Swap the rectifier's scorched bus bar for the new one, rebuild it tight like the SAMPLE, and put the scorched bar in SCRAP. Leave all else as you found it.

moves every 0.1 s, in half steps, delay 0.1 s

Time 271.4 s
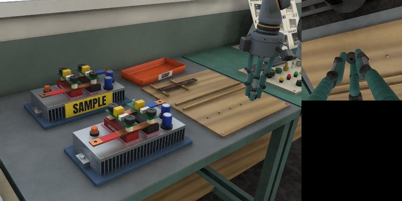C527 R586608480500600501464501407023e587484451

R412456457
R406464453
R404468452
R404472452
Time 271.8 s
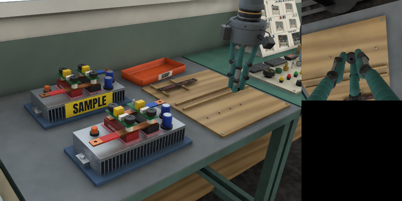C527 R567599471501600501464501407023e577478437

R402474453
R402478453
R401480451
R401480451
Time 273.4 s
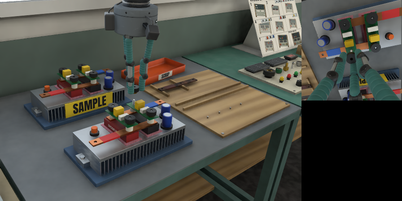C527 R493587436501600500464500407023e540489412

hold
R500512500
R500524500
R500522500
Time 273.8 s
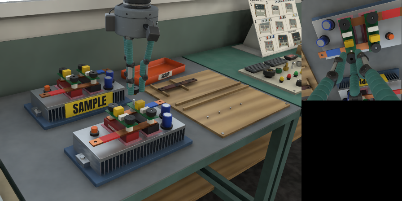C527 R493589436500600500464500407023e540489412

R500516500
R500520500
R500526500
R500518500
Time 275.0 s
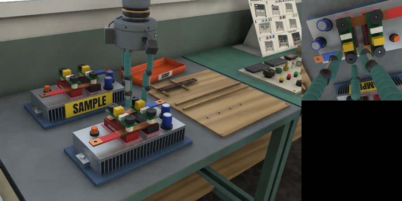C527 R493595436500600500464500407041e538492413

R500500506
R501500519
R497502531
R489502537
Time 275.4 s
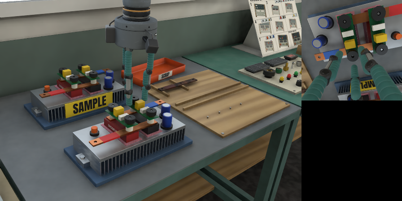C527 R493595439500600500464500407041e538492414

R495500543
R512500547
R511500532
R486500508
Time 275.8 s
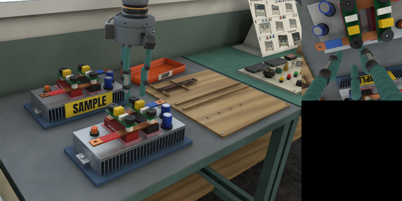C527 R493596447500600500464500407041e537494419

R472500472
R501504444
R526500447
R532496479
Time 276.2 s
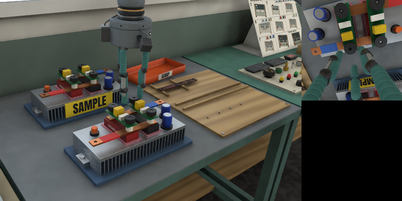C527 R491596440501600500464500407041e536495417

R514498507
R489502521
R481502529
R491502536
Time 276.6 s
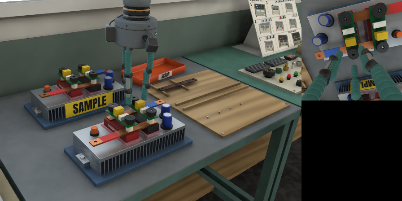C527 R492595440500600499464499407042e538492415

R505500539
R519500538
R511500522
R478500500
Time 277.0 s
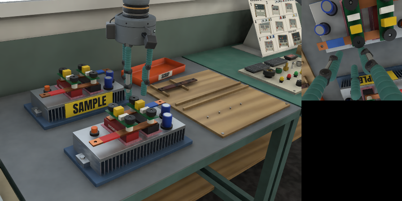C527 R493596447500600500464500407041e538494420

R470500473
R502504445
R528500446
R532496477
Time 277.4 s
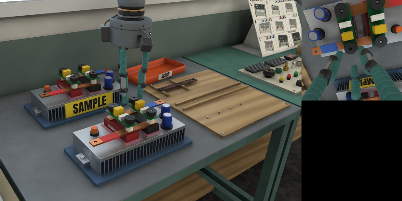C527 R491596440501600500464500407041e536494417

R513498510
R490502523
R481502529
R491502536
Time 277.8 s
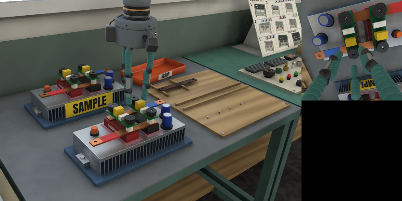C527 R492595440500600499464499407042e538492415

R505502539
R518500536
R511500522
R481500501
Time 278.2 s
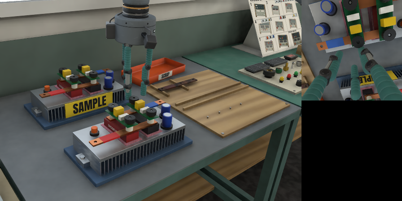C527 R493596447500600500464500407041e538494420

R473500474
R500504444
R526500447
R532496477
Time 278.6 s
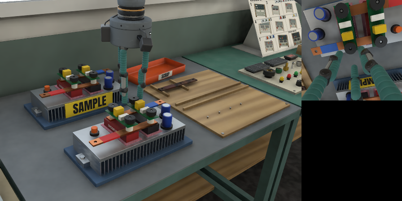C527 R491596439501600500464500407041e536494417

R514498509
R490502523
R481502529
R489502537
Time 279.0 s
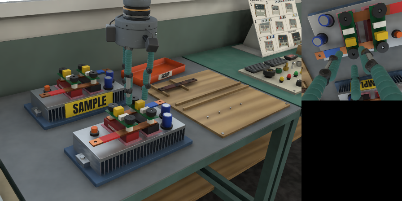C527 R492595440500600499464499407042e538492415

R503502540
R518500536
R510500520
R478500500
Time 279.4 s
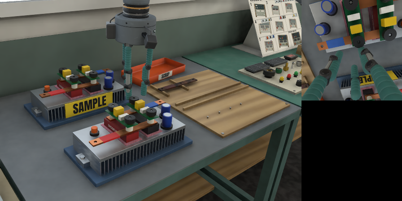C527 R493596447500600500464500407041e538494420

R472500472
R502502445
R526500447
R531496479
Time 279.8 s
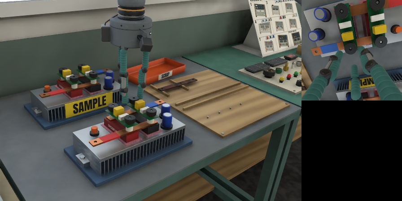C527 R491596439500600500464500407041e536494417

R514498509
R490502523
R481504529
R489502537
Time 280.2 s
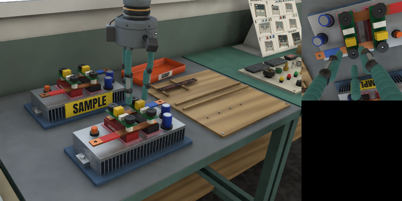C527 R492595440500600499464499407042e538492415

R505502539
R518500536
R511500522
R478500500
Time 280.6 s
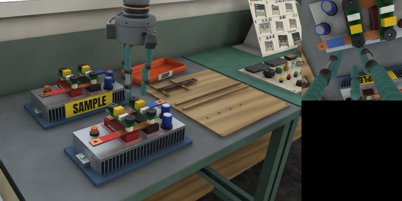C527 R493596447500600500464500407041e538494420

R472500472
R501502444
R523500444
R518496469
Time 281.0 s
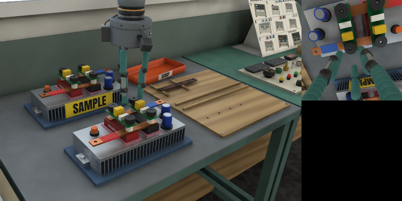C527 R491596439500600500464500407041e536494417

hold
R498502505
hold
R507500502
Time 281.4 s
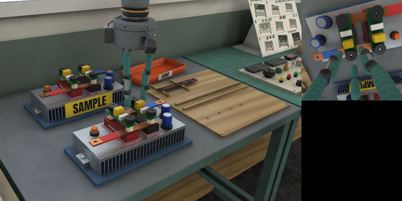C527 R492596438500600500464500407041e538492414

R514500507
R507500517
R490500519
R483500528
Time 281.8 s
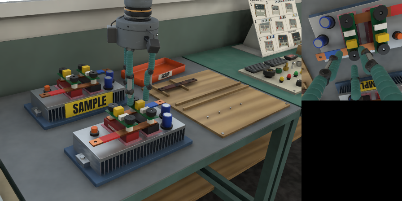C527 R494596439500600499464499407042e538492415

R489500537
R503500540
R518500534
R510500520
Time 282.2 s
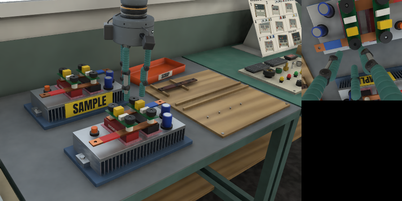C527 R492596445500600500464500407041e537494419

R478500500
R470500473
R502502445
R528498446
